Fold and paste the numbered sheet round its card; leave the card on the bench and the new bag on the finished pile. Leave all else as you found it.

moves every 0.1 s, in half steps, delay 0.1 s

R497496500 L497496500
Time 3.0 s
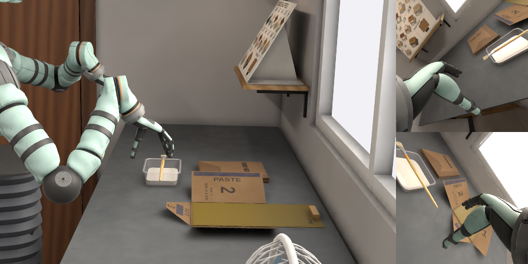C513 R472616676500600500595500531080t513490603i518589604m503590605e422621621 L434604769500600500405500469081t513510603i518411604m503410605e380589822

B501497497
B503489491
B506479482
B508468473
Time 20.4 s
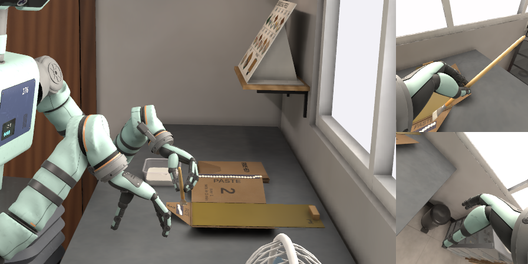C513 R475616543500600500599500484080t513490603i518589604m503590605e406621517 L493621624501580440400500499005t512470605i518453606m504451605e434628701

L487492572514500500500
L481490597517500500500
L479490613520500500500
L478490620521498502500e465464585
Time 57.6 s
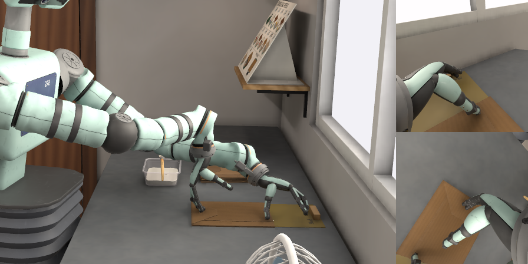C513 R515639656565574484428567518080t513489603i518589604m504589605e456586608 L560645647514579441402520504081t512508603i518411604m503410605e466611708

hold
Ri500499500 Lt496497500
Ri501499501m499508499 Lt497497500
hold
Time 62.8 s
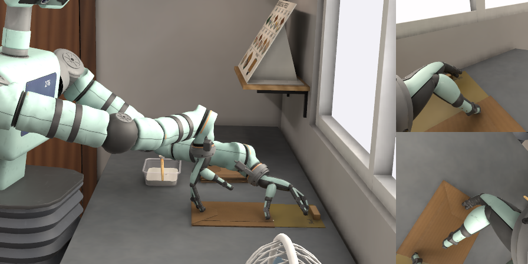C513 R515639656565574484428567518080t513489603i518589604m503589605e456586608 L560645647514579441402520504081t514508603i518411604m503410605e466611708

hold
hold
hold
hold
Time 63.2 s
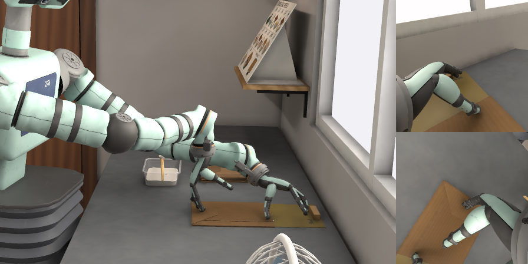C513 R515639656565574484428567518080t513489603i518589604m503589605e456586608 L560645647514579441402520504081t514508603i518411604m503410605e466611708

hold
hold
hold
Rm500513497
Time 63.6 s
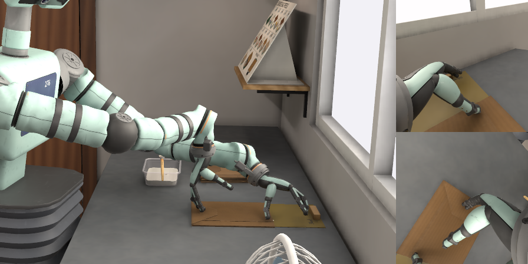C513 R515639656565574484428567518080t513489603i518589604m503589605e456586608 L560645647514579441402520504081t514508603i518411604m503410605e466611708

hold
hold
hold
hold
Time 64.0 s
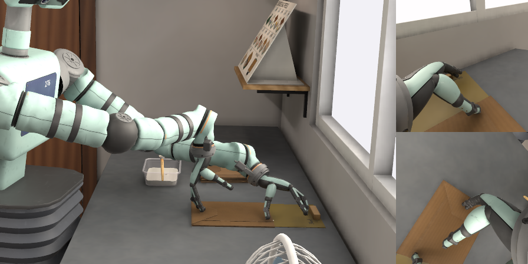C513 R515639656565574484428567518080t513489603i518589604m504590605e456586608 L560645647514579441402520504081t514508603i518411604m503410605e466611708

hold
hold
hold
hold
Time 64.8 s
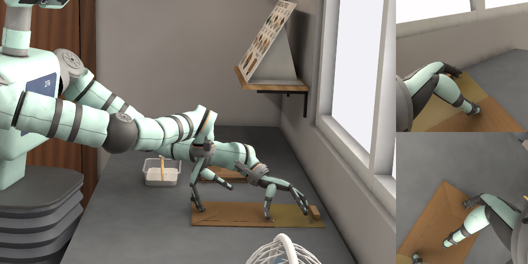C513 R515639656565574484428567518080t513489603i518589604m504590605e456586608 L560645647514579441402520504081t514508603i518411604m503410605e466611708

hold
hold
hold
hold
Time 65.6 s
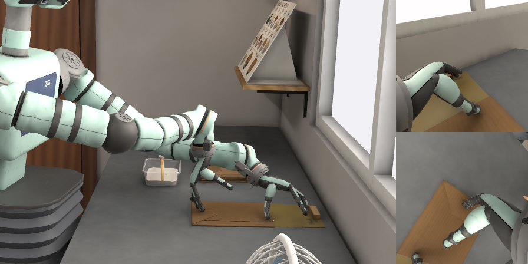C513 R515639656565574484428567518080t513489603i518589604m503590605e456586608 L560645647514579441402520504081t514508603i518411604m503410605e466611708

hold
Rm499512498
hold
hold
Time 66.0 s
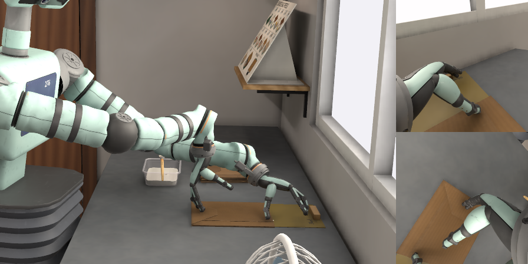C513 R515639656565574484428567518080t513489603i518589604m503590605e456586608 L560645647514579441402520504081t514508603i518411604m503410605e466611708

hold
hold
hold
Rm499512497
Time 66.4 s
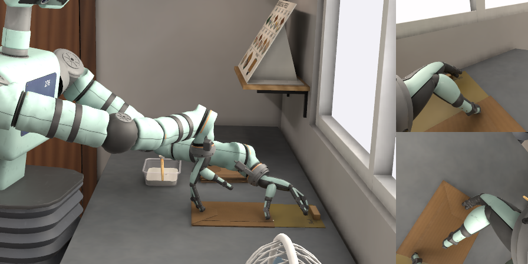C513 R515639656565574484428567518080t513489603i518589604m503590606e456586608 L560645647514579441402520504081t514507603i518411604m503410605e466611708

hold
hold
Rm499512496
hold
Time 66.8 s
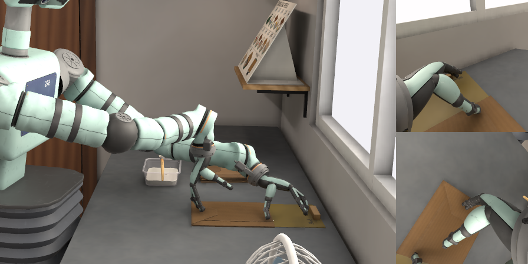C513 R515639656565574484428567518080t513489603i518589604m503590606e456586608 L560645647514579441402520504081t514507603i518411604m503410605e466611708

hold
hold
Rm499512497
hold
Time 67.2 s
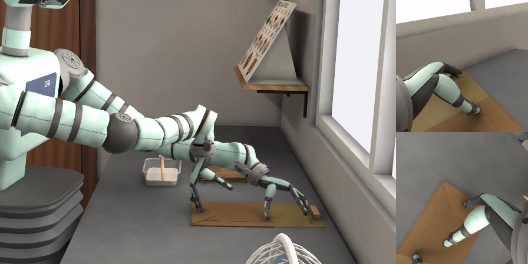C513 R515639656565574484428567518080t513489603i518589604m503590605e456586608 L560645647514579441402520504081t514508603i518411604m503410605e466611708

hold
hold
hold
hold
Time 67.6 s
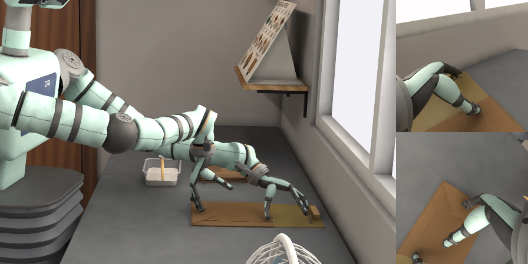C513 R515639656565574484428567518080t513489603i518589604m503590605e456586608 L560645647514579441402520504081t514508603i518411604m503410605e466611708

Rm499512498
hold
hold
hold
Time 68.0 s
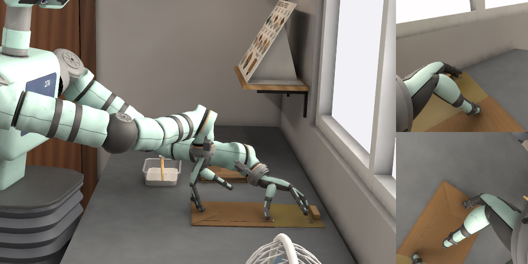C513 R515639656565574484428567518080t513489603i518589604m503590605e456586608 L560645647514579441402520504081t514507603i518411604m503410605e466611708

Rm499512497
hold
hold
hold
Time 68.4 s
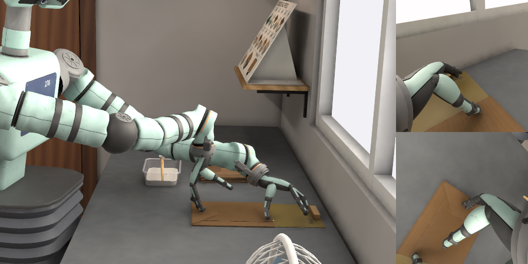C513 R515639656565574484428567518080t513489603i518589604m503590606e456586608 L560645647514579441402520504081t514507603i518411604m503410605e466611708

hold
hold
hold
hold
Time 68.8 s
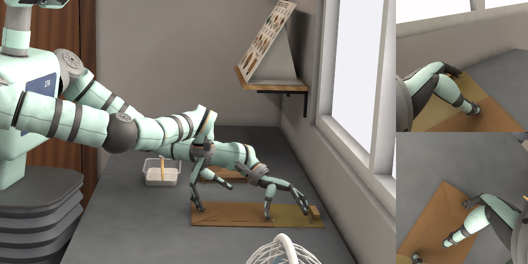C513 R515639656565574484428567518080t513489603i518589604m503590606e456586608 L560645647514579441402520504081t514507603i518411604m503410605e466611708

hold
Rm499512496
hold
hold
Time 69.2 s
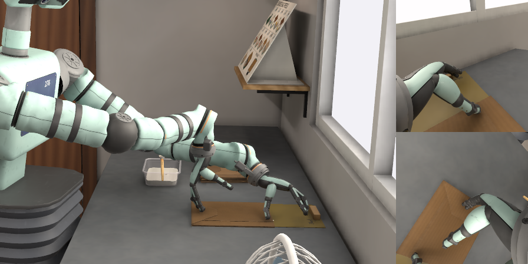C513 R515639656565574484428567518080t513489603i518589604m503590605e456586608 L560645647514579441402520504081t514507603i518411604m503410605e466611708

hold
hold
Rm499511497
hold
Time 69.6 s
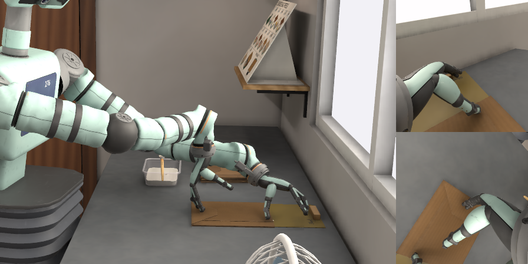C513 R515639656565574484428567518080t513489603i518589604m503590605e456586608 L560645647514579441402520504081t514508603i518411604m503410605e466611708

hold
Rm499511498
hold
hold
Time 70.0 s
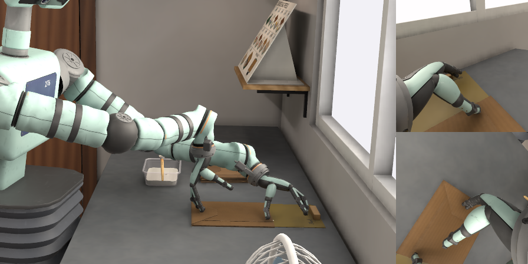C513 R515639656565574484428567518080t513489603i518589604m503590605e456586608 L560645647514579441402520504081t514508603i518411604m503410605e466611708

hold
hold
hold
hold
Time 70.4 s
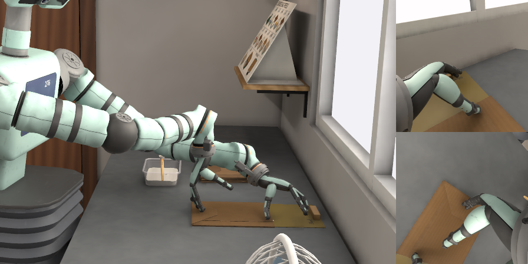C513 R515639656565574484428567518080t513489603i518589604m503590605e456586608 L560645647514579441402520504081t514507603i518411604m503410605e466611708

hold
hold
hold
hold
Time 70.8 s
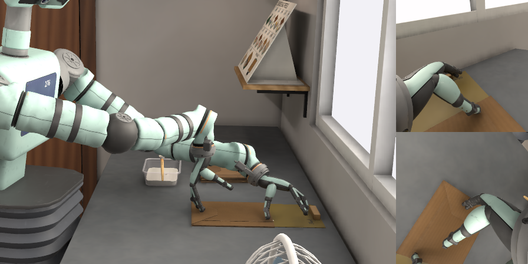C513 R515639656565574484428567518080t513489603i518589604m503590605e456586608 L560645647514579441402520504081t514507603i518411604m503410605e466611708

hold
hold
Rm500511498
hold
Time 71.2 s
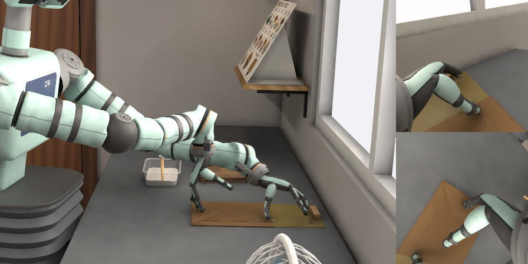C513 R515639656565574484428567518080t513489603i518589604m503590605e456586608 L560645647514579441402520504081t514507603i518411604m503410605e466611708

hold
hold
hold
hold
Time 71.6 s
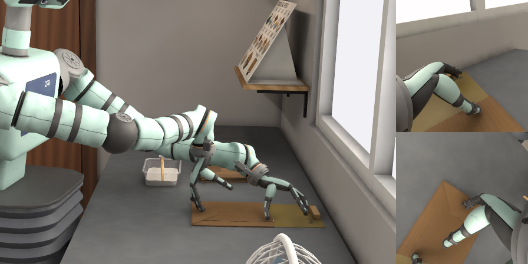C513 R515639656565574484428567518080t513489603i518589604m504590605e456586608 L560645647514579441402520504081t514507603i518411604m503410605e466611708

hold
Rm499511498
hold
hold
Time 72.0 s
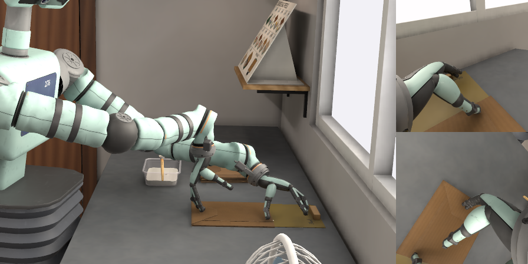C513 R515639656565574484428567518080t513489603i518589604m504590605e456586608 L560645647514579441402520504081t514507603i518411604m503410605e466611708

hold
hold
hold
hold
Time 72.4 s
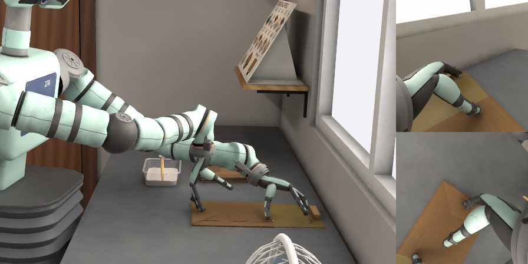C513 R515639656565574484428567518080t513489603i518589604m504590606e456586608 L560645647514579441402520504081t514507603i518411604m503410605e466611708

hold
Rm499512497
hold
hold
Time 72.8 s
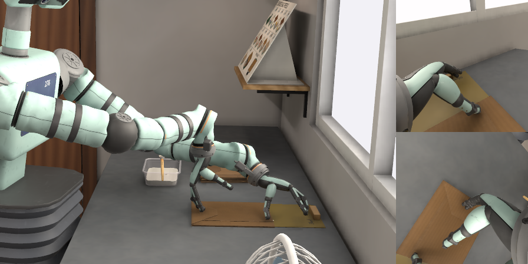C513 R515639656565574484428567518080t513489603i518589604m503590606e456586608 L560645647514579441402520504081t514507603i518411604m503410605e466611708

hold
hold
hold
hold
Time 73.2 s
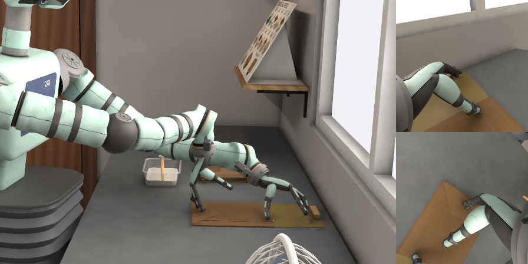C513 R515639656565574484428567518080t513489603i518589604m503590606e456586608 L560645647514579441402520504081t514507603i518411604m503410605e466611708

hold
hold
Rm499512496
hold
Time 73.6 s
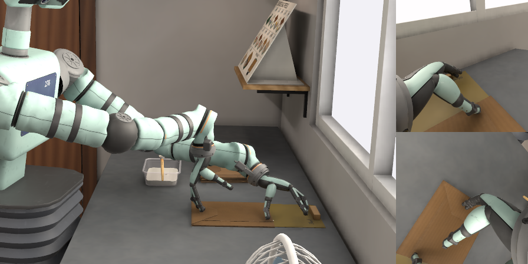C513 R515639656565574484428567518080t513489603i518589604m503590606e456586608 L560645647514579441402520504081t514507603i518411604m503410605e466611708

hold
hold
hold
hold
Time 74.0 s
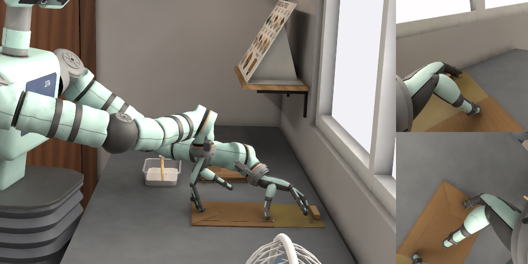C513 R515639656565574484428567518080t513489603i518589604m503590605e456586608 L560645647514579441402520504081t514507603i518411604m503410605e466611708

hold
Rm499511498
hold
hold
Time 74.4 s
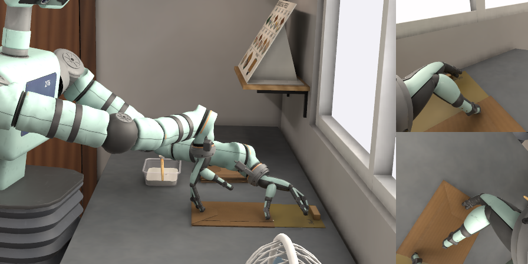C513 R515639656565574484428567518080t513489603i518589604m503590605e456586608 L560645647514579441402520504081t514507603i518411604m503410605e466611708

hold
hold
hold
hold
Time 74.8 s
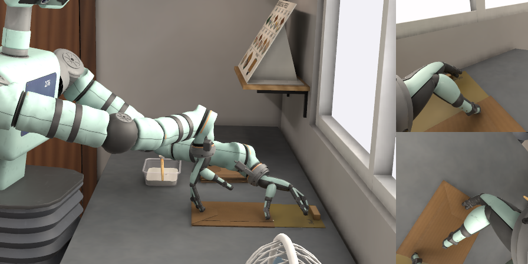C513 R515639656565574484428567518080t513489603i518589604m503590605e456586608 L560645647514579441402520504081t514507603i518411604m503410605e466611708

hold
hold
hold
hold
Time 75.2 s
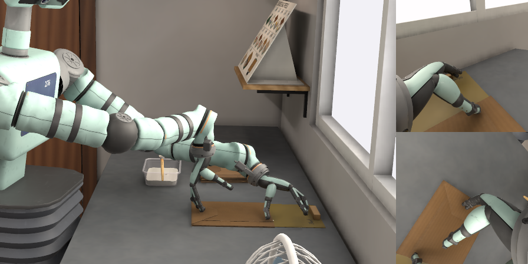C513 R515639656565574484428567518080t513489603i518589604m503590605e456586608 L560645647514579441402520504081t514507603i518411604m503410605e466611708

hold
Rm500511498
hold
hold
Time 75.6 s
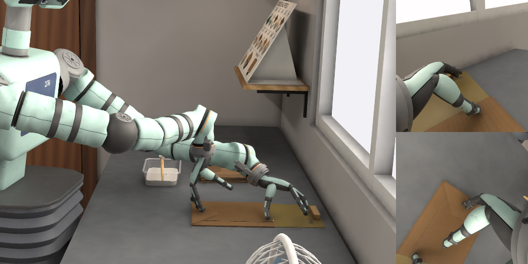C513 R515639656565574484428567518080t513489603i518589604m503590605e456586608 L560645647514579441402520504081t514507603i518411604m503410605e466611708

hold
hold
hold
hold
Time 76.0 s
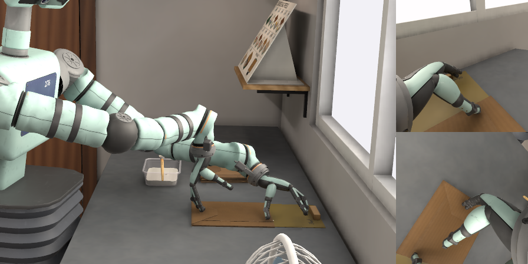C513 R515639656565574484428567518080t513489603i518589604m504590605e456586608 L560645647514579441402520504081t514507603i518411604m503410605e466611708

hold
Rm499512497
hold
hold
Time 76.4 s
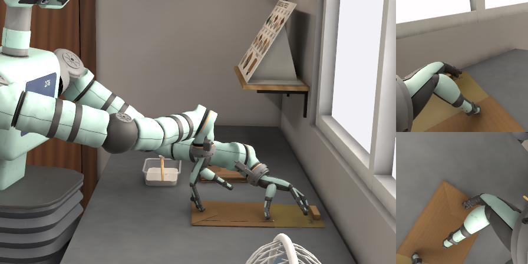C513 R515639656565574484428567518080t513489603i518589604m504590605e456586608 L560645647514579441402520504081t514507603i518411604m503410605e466611708

hold
hold
hold
hold
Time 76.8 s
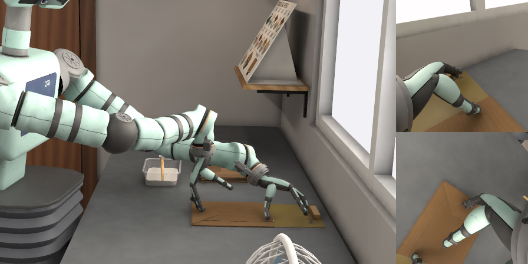C513 R515639656565574484428567518080t513489603i518589604m503590605e456586608 L560645647514579441402520504081t514507603i518411604m503410605e466611708

hold
hold
hold
hold
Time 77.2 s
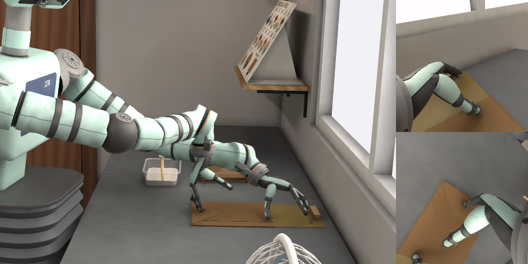C513 R515639656565574484428567518080t513489603i518589604m503590605e456586608 L560645647514579441402520504081t514507603i518411604m503410605e466611708

hold
hold
hold
hold
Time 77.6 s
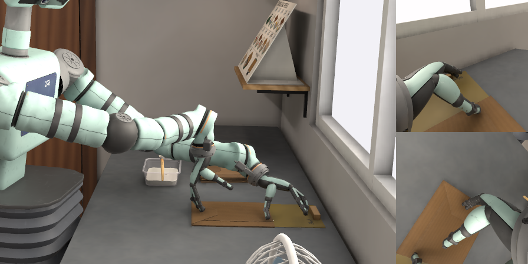C513 R515639656565574484428567518080t513489603i518589604m503590605e456586608 L560645647514579441402520504081t514507603i518411604m503410605e466611708

hold
hold
hold
Rm499512496
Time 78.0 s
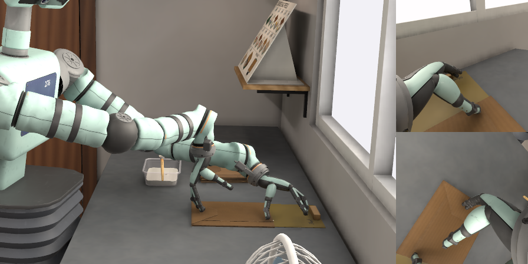C513 R515639656565574484428567518080t513489603i518589604m503590605e456586608 L560645647514579441402520504081t514507603i518411604m503410605e466611708

hold
hold
hold
hold
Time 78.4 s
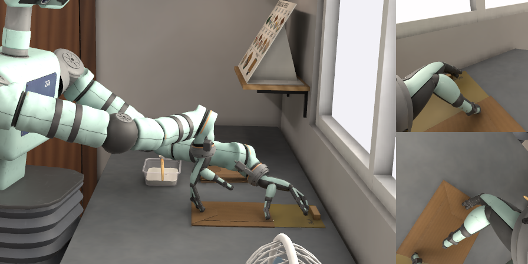C513 R515639656565574484428567518080t513489603i518589604m503590605e456586608 L560645647514579441402520504081t514508603i518411604m503410605e466611708

Rm499511498
hold
hold
hold
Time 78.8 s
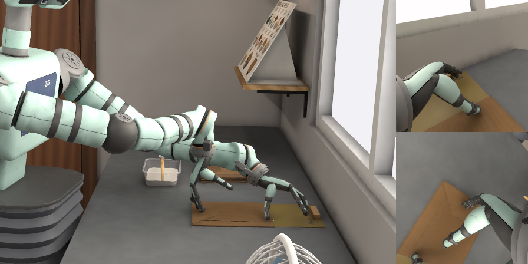C513 R515639656565574484428567518080t513489603i518589604m503590605e456586608 L560645647514579441402520504081t514507603i518411604m503410605e466611708

hold
Rm500511498
hold
hold
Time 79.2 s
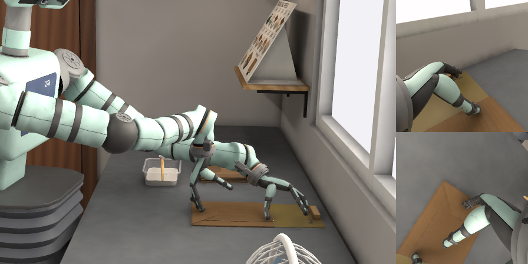C513 R515639656565574484428567518080t513489603i518589604m503590605e456586608 L560645647514579441402520504081t514507603i518411604m503410605e466611708

hold
hold
hold
hold
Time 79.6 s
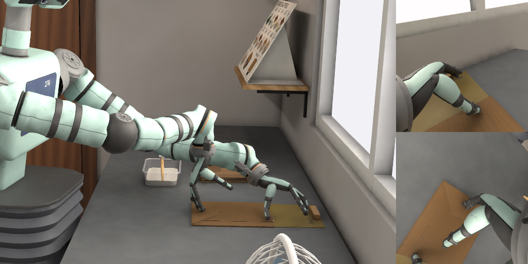C513 R515639656565574484428567518080t513489603i518589604m504590605e456586608 L560645647514579441402520504081t514507603i518411604m503410605e466611708

hold
hold
hold
hold
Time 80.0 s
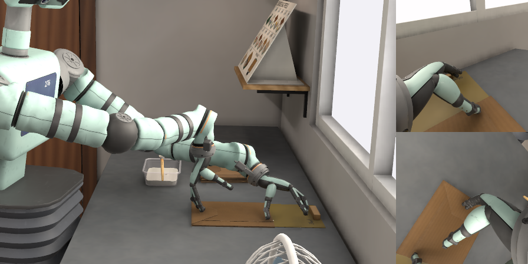C513 R515639656565574484428567518080t513489603i518589604m504590605e456586608 L560645647514579441402520504081t514507603i518411604m503410605e466611708

hold
Rm499512497
hold
hold
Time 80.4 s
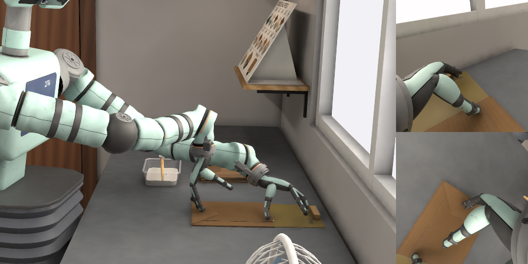C513 R515639656565574484428567518080t513489603i518589604m504590605e456586608 L560645647514579441402520504081t514507603i518411604m503410605e466611708

hold
hold
hold
hold
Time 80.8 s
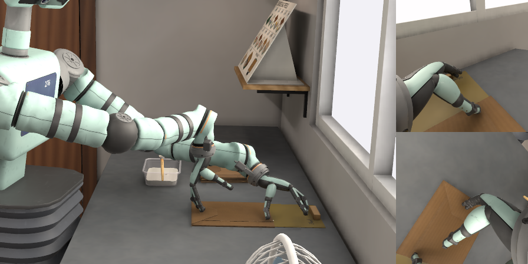C513 R515639656565574484428567518080t513489603i518589604m503590605e456586608 L560645647514579441402520504081t514507603i518411604m503410605e466611708

hold
hold
hold
hold
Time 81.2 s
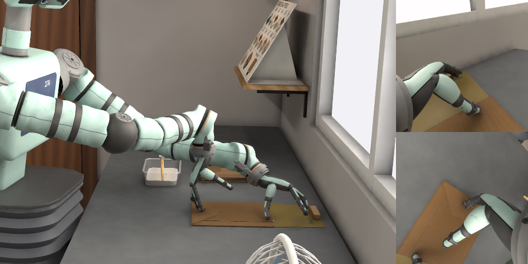C513 R515639656565574484428567518080t513489603i518589604m503590605e456586608 L560645647514579441402520504081t514507603i518411604m503410605e466611708

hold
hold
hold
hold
